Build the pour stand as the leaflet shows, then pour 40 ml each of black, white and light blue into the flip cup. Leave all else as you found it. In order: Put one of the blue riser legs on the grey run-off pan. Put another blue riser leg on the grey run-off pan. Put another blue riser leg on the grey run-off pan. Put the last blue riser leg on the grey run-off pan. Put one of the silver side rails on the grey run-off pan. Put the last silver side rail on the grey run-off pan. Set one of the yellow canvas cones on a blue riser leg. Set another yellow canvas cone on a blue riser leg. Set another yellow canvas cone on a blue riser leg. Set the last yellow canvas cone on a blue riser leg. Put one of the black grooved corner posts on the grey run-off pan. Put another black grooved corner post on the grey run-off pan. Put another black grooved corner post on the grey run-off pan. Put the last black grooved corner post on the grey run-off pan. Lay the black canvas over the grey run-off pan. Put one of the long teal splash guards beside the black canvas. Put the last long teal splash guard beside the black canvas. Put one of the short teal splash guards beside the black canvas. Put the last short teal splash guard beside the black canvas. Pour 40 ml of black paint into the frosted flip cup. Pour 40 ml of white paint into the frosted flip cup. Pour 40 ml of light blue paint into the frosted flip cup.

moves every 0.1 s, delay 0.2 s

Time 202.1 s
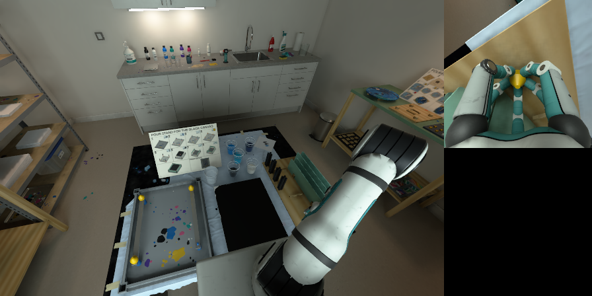C544 R621722345500600500464500593024t500478644i519494643m511516643r489515643l481493643e591566318

R477474496
R458483492
R448489492
R446492495
R446493502500499501500
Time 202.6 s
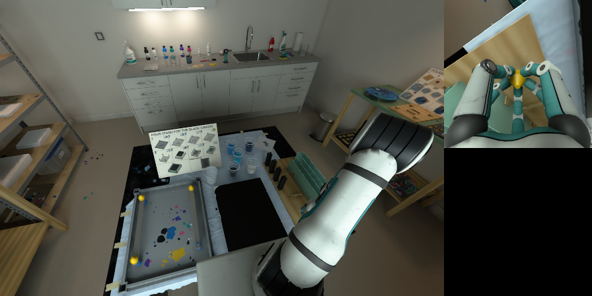C544 R610712343500600500464500593024t500478644i519494643m511516643r489515643l481493643e583557314

R447493508
R448493513
R449493516
R449494517
R448494516
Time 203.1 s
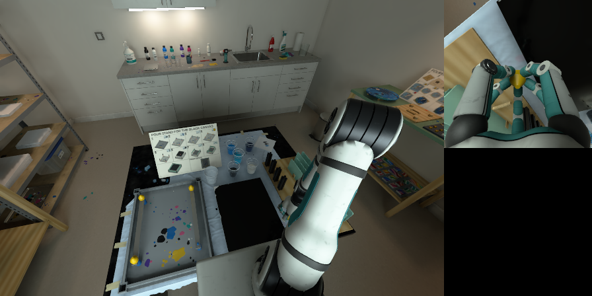C544 R582709346500600500463500593024t500478644i519494643m511516643r489515643l481493643e568550317

R448494515
R447495513
R447495510
R446495506
R446495502m494489494l512506493
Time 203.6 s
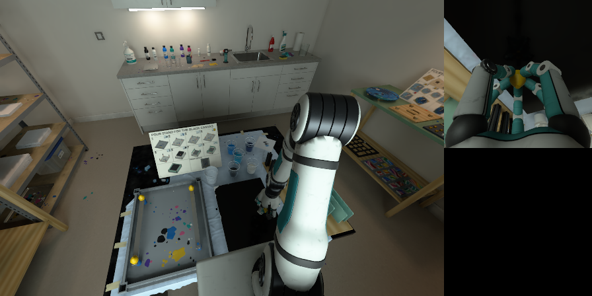C544 R554706354501600500463500593024t500478644i519494643m511516643r489515643l481493643e550547320

R446495498
R447495495
R447495492
R447495489
R448495486
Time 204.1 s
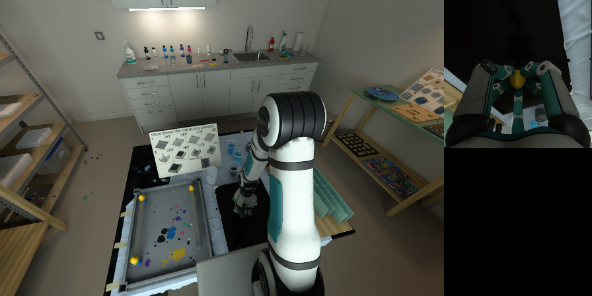C544 R526704353501600500463500593024t500479644i519494643m512515643r489515643l481494643e533546318

R449495482
R451495478
R453495474
R455494471r506490493l512505493
R459494466
